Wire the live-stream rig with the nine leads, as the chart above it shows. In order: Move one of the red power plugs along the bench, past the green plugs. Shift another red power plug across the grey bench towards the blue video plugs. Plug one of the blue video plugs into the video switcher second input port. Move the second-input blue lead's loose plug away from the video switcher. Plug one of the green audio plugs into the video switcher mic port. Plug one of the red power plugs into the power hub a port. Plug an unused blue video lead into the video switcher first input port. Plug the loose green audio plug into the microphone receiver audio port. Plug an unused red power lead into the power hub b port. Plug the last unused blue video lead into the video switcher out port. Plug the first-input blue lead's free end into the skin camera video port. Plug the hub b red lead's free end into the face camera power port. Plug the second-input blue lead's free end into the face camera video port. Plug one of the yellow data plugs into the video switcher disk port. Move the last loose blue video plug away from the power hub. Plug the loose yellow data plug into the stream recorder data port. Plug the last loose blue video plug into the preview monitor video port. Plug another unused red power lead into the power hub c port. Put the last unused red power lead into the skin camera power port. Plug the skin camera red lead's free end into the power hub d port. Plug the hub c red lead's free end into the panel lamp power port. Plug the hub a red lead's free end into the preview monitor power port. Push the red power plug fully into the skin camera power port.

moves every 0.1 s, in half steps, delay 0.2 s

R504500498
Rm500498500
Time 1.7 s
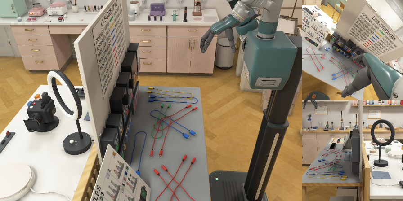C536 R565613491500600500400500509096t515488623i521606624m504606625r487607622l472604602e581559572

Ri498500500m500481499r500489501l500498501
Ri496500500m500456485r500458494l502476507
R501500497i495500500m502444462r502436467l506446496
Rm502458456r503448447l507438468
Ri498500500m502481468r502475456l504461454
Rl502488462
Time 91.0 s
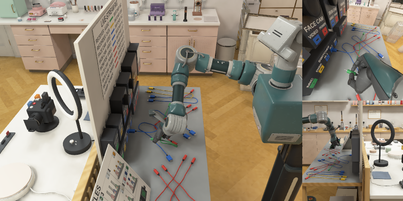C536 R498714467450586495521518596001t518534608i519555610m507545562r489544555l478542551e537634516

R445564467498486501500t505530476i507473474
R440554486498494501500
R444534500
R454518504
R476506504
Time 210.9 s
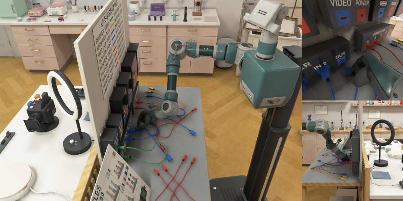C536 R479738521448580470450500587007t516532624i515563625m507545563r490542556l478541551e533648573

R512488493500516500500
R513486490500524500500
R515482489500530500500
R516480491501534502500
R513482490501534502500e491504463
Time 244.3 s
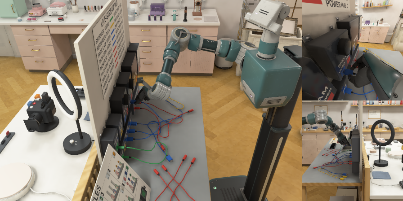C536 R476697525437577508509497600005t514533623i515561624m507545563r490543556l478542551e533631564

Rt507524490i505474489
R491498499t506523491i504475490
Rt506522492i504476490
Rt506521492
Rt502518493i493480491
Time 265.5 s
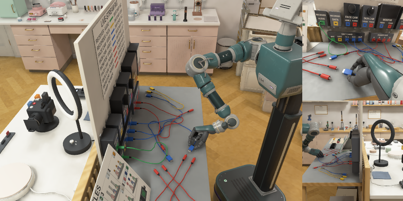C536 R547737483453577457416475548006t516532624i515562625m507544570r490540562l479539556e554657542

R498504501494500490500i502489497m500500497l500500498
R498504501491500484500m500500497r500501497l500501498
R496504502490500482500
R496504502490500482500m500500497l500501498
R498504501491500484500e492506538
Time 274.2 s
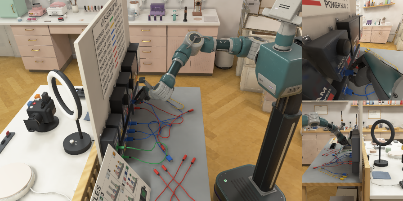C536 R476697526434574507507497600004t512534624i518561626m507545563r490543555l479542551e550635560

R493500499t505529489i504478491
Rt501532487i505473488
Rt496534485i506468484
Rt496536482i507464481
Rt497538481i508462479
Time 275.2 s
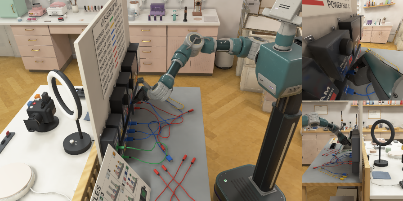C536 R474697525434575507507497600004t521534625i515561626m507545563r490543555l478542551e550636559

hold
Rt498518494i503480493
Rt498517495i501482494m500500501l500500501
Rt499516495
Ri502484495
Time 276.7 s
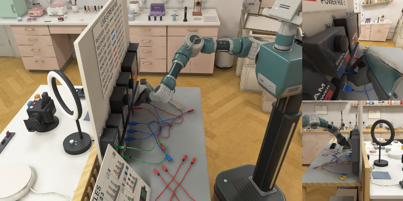C536 R477700524433574506509500600006t517532625i516561626m507545563r490544555l478542551e550636559

R478520500500500506500e499538492
R479514502500500504500e501526493
R491514499500498506500
R501514497
R508516499
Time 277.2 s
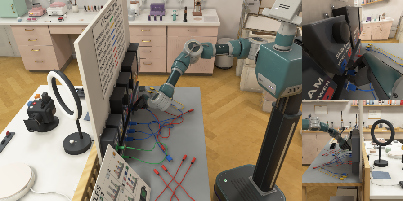C536 R473708524428570506509500600006t517532625i516561626m507545563r490544555l478542551e550644557

R508514499
R506512500
R506508500
hold
R502502499
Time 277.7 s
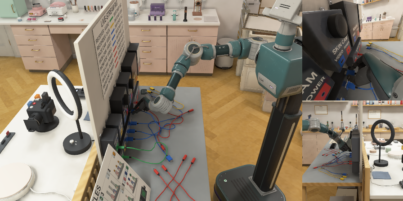C536 R474711524427568506508500600006t517532625i516562626m507545563r490544555l478542551e550647556

hold
Rt500517495i502483495
Rt500519494i502481493
Rt501522492i503478491
R506496498t501525491i504475490
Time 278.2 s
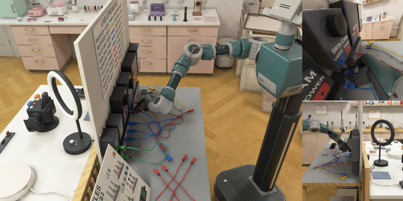C536 R474712524427568506508500600006t517532625i516562626m507545563r490544555l478542551e550647556

R511490495t501528489i504474489
R516482498500502500500t501524491i504477491
R523478497500504500500t500517495i503484495
R523466499500506500500t501514496i501486496
R522452502500508500500
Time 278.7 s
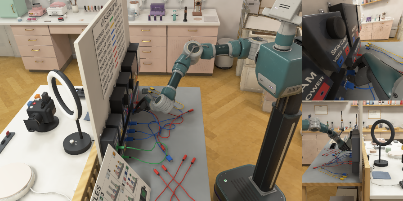C536 R476710524427568507509500600006t516532625i515561626m507545563r490544555l478542551e550646557

R514446503498508501500i502485495
R505452502496506502500
R499466503496504502500
R498480501
R500490500
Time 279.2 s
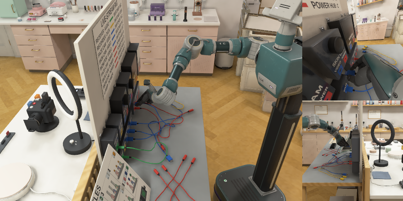C536 R479698524427568510515502599006t516532625i516561626m507545563r490544555l478542551e550639559

hold
hold
R501498497505506511500
R497500497508512520500
R494500496508510514500
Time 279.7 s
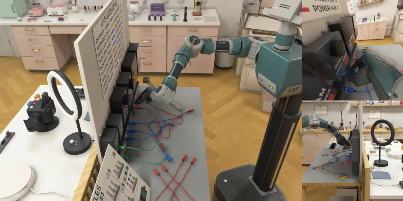C536 R478697525427568510516502599006t516532625i515561626m507545563r490544555l478542551e550638560

R493498499
R494498502
R494500502
R496498500
R497498499
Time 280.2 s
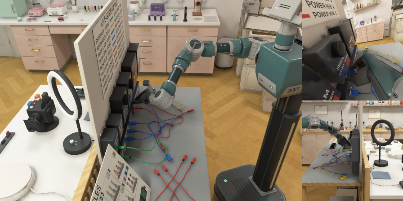C536 R476697525423561517521500598006t516532625i515561626m507545563r490544555l478542551e550640555

hold
hold
R502500499
Rt501516495i502485495
R502502499t501518494i503482494
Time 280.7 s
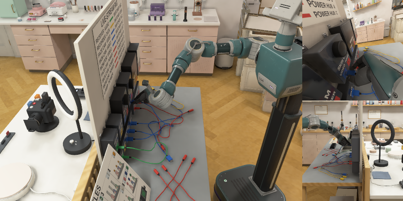C536 R475696525423561517521500598006t516532625i515561626m507545563r490544555l478542551e550641554

R499502498t502521493i504480493
Rt502523492i504477491
Rt502525491i504475490
Rt503527489i504473488
Rt503527490
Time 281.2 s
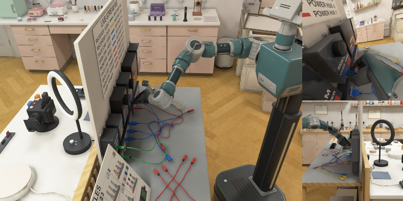C536 R475697525423561517521500598006t516532625i515561626m507545563r490544555l478542551e550641554

R500498500t503531487i506469486r500500501
R494498500t505539481i508462479
R489498500t505540480i508461478
R489498500
R489500500
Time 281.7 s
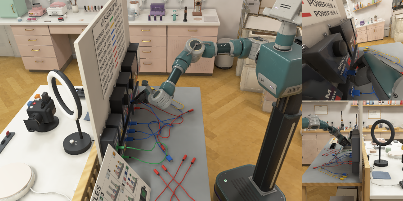C536 R474697525423561517521500598005t515533625i515561626m507545563r490543556l478542551e550641554

hold
hold
hold
R489502500t509546473i511453469
R486502502t509547470i512451466
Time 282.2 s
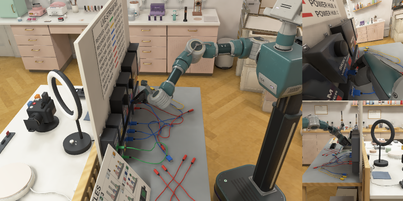C536 R473696525423561517521500598004t514534624i515562626m507545563r490543556l478542551e550642553

R484504502i512450465
Rt509544472i512447466
hold
Rt510538475
hold
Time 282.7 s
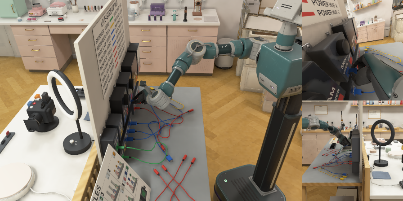C536 R472697524423561517521500598000t512543621i514571626m507545563r490543556l478542551e551643551

hold
R494504507t510531480i511443470
Rt510529483i510446473
R496504506t510527485i510448476
Rt509525486i509449477
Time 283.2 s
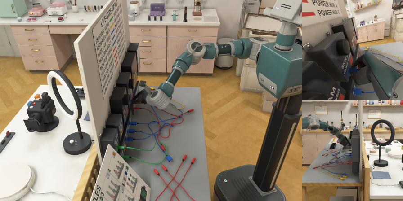C536 R472697524422561517521500598000t510546620i515573626m507545563r490543556l478542551e551643551

Rt509525487i509451479
Rt509524487i509452480
Rt509524488
R495504504i509454481
Rt509524488
R494504500i508456482
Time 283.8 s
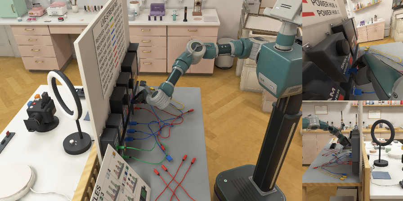C536 R472697524422561517521500598000t510544621i514571627m507545563r490543556l478542551e551643551

R494504496
R493506494
R492506492
hold
hold
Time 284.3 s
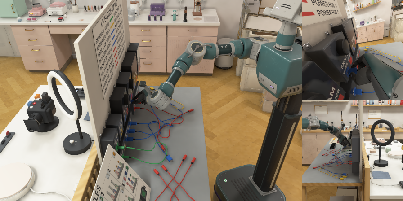C536 R472697524423561518522500598000t510544621i515571627m507545563r490543556l478542551e551643550

R493504494498508501500
R492504492498516501500
R491504493500520500500
R491504493500518500500
R495502498501512502500
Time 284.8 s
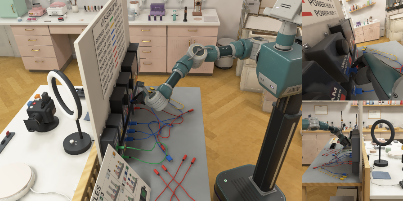C536 R472697523424561524530500595000t510545621i515572627m507545563r490543556l478542551e552646546

hold
hold
hold
R500500500500498500500t505514494i504471492
R504498498500494500500t501502499i501495499
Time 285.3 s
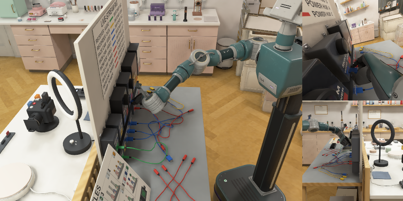C536 R471697523426560529537500593000t511544621i515572627m507545563r490543556l478542551e554650539

R504498500500486500500t500499500i500501500
R504498505500480500500t499499500i499502500
R508498510500478500500t500498500i500501500
R511498511500476500500t500498500i500502500
R511498511500478500500t500497500i500503499
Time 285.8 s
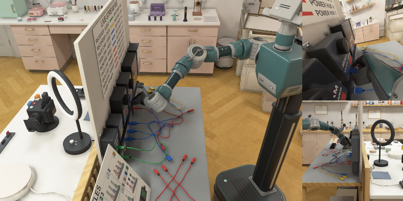C536 R471697523423561522527500596003t510542621i515574627m507545563r490543556l478542551e552646545

R510498509498484501500i500501500
R507500506500490500500i500499500
R506500504
hold
hold
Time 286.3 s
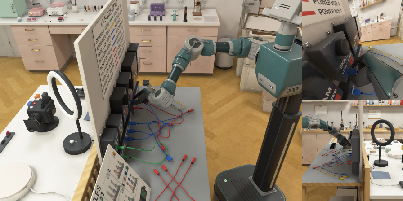C536 R473697525421561510512500599008t510537622i515575627m507545563r490543556l478542551e550640557

Rt501503499
hold
Rt501499499i500500499m500499502r500499501l500499501
R503498497t503493501i500497499m500499506r500499502l500500503
R503498492t504490502i500495499m500498507r500498503l500499504
R502500490t504490502i500495499m499499507r500498507l501498506
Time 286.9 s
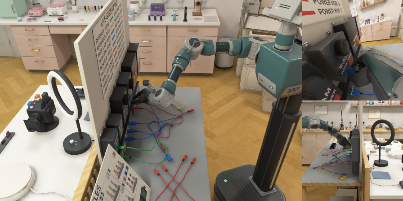C536 R473697525421561510512500599008t511537622i515575627m507545563r490543556l478542551e550640558

R503500492t502494502m499500506
R502500495i500498499m500500502l501499502
Ri500497500m500500502r500500502l500500502
Rm500500502r500500502
Ri500496500
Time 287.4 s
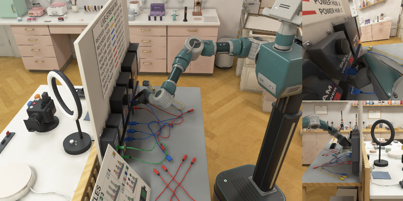C536 R473697524421561510512500599016t515526624i515571626m506543573r490541564l478540558e550640556

Ri500496499l501499501
Ri500495499
R504500498
R503500503i500495499
R505500507
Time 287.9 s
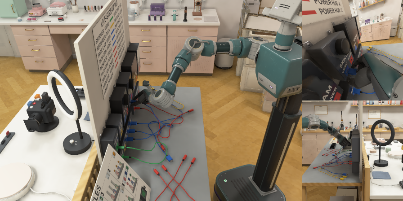C536 R473697524421561510512500599016t515525624i515569626m506543574r490541566l479539560e550640556

R514500507498498496500
R521500504499498492500
R525500503498498490500
R526500500498498490500i500501500
R517498499500500494500i500502501
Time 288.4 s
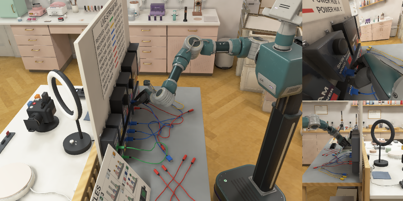C536 R475698525422562509511500599014t515525624i515566625m506543574r490540566l479539560e550639559

R508498499
Ri500502500
hold
hold
hold
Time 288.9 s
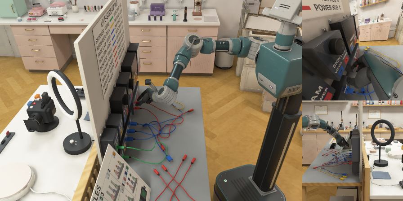C536 R478698525426567508511500599015t515525624i515567626m506543574r490540566l479539560e550638561

hold
R503498501
hold
hold
hold
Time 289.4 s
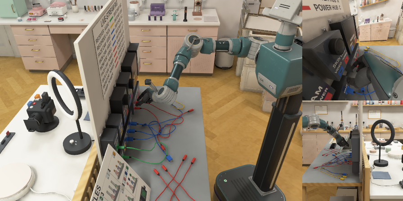C536 R478698525426567508511500599015t515525624i515568625m506543574r490540566l479539560e550638561

R526502504501506497500t500502500
R550506510500514494500t500508499i500494499m500500499r500500499l500500499
R561514516498522490500t500502500i500499500m500501500r499500500l500501500
R557522522497528488500t500505499i500496499
R549532523496530486500t501512496i501489497m500500498r500500498l500501498
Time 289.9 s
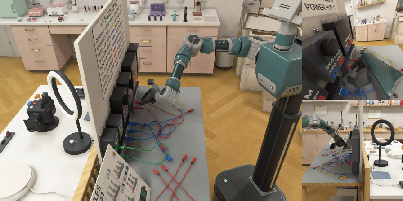C536 R483699527428568511516500599012t515528624i515567625m506543574r490540566l479539560e550638562

R538536523496530486500t500501500i499500500m500499500r500500501l500499500e500518494
R532536524495528489500t501507498i501494499m500500498r500500499l500500499e499510487
R527530519496524491500t499491502i499506502m500500501r500500502l500500501
R524524516497520493500r500500501
R519522514498516494500
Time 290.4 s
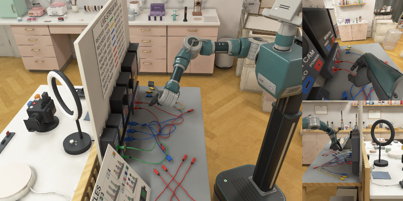C536 R496709535442577527542500591001t516536623i516560624m506543573r490540565l478539559e549641562

R512512508498510496500t500497501m500500501
hold
hold
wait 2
R496500476495502504500t500502500i500499500
R490502450490504506500t501507499i501495499m500500499r500500499
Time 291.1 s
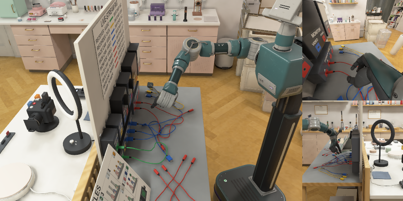C536 R499713537448580531551500586011t515528624i515565625m506543574r490540566l478539559e549644563

R485504428486504508500t500502500i500499500m499500500r500499500
R481508419485504511500t501508498i501494498m500500499r500500499
R482512414485504511500t499498500i499502500m500500501r500500501
R483518423487504510500i499502501
R489536446
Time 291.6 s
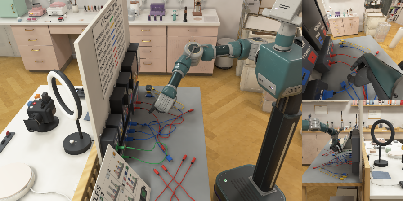C536 R495714524445579526554510584005t515533624i516562625m506543574r490540566l478539559e550647552

R494550474
R497550493
R498538501
R501520502
R503506501
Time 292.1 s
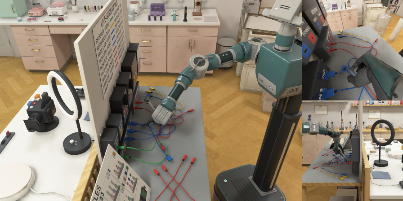C536 R491724511442578522555517582008t515531624i515564626m506543575r490540567l478539559e555657538

hold
hold
Rt500502501i500496500
R503496501t500504500i501494500
Rt500505500i501494500
Rt500506500i501494500
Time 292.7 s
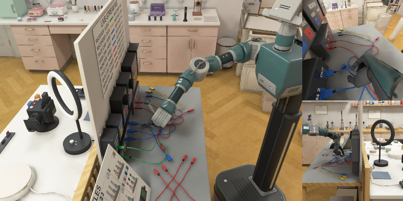C536 R491727512442578522554518582007t515531624i515563626m506543575r490540567l478539559e556659537

R504498498i500494500
Rt500504500i500494500
Rt500505500i501493499
R506494500t500506500i501493498
R509476496502494499500t500507500i501494498
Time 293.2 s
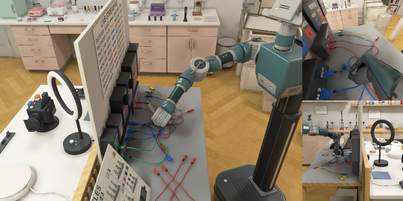C536 R491726512442578522554518582000t515537625i516555626m506543575r490540567l478539559e555659537

R517452493506484498500t501507499
R524428490507476495500i500499500r500500499
R534420488508470494500t502511496i502491497m500500498r500500498l501500499e485444537
R541438485509466496500t502519492i503482493m500500497r500500497l501500497
R550466484509462496500t503523489i504476489m500500497r500500497
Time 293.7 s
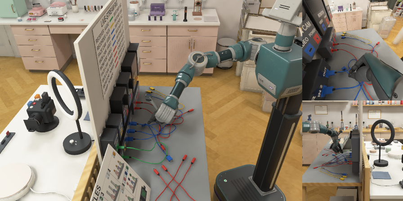C536 R494718510441579518546514588000t514541626i517552626m506543575r490540566l478539559e553651542

R554486484510462498500t502513495i501487495m500500497r500500497
R556494483508462499500t502504499i499498499m500500497l500501498
R558498483506462500500t503509498i500494498r500501498l500500499
R558500484506462500500t503515495i502487495m500500497r500501497l500500498
R558500484506462500500t503510496i502492497m500500497l500501498
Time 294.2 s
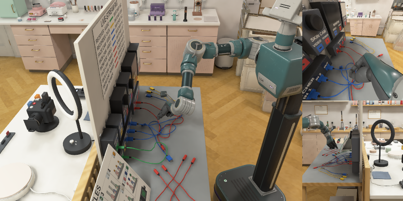C536 R506709506439579504514505599000t513541625i517550625m506544570r490540562l479540556e551641551

R557504485506462500500t502503498i501498499m500500497r500501497l500501498
R556508488504462500500m500501500r500501500l501500500
R555514492503462501500t502505498i501496499m500500501r500500501
R554518495500462500500l500499501
R552518496500462500500l500500501
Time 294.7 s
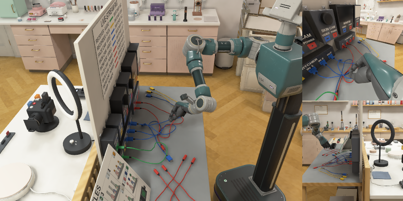C536 R521710502441580487478500598000t513541624i517552625m506544567r490541559l479541554e551636554

R550518495500464500500
R547518493500466500500
R539514495500472500500i500497499
R531510496500478500500
R518506497t501504499
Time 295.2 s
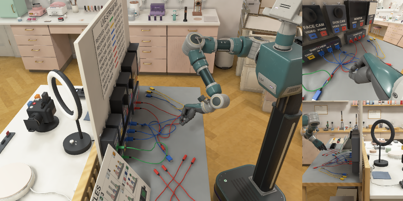C536 R535715500448579468447500585000t513541624i518551626m506544568r490541560l479540555e550635557

Rt501504498
hold
Ri501499499m500500501
R502498499
R490496502499510498500t501501499i500503500m500500502r500500502l500499501
R476494506499520498500t501493500i498511501m500500504r500499504l500500502
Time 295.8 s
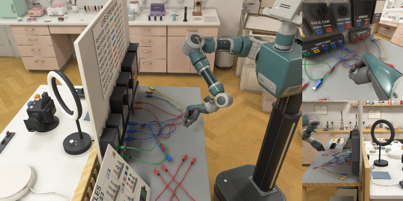C536 R539716500452579463439500579000t513540624i518550625m506544568r490541560l479540555e550635558

R466492508497528499500t501489500i497517501m500500505r500499505l500500503
R460492508495534498500i498514500m500500504r500499503
R456490509495538498500r500500502l500500502
R456490509495538498500
R456490509496536500500t501500500i499500500
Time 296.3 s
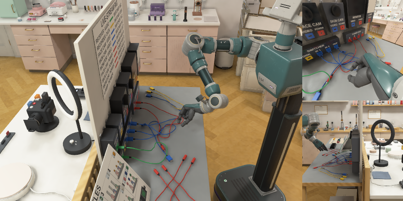C536 R531715501447580471455503589008t514530624i516563626m506543573r490540565l478540558e550636559

R456492509496536500500i499500500l501499501
R456492509496536500500
R456494508496538500500
R456502508496538500500t500501501
R456508508494536500500
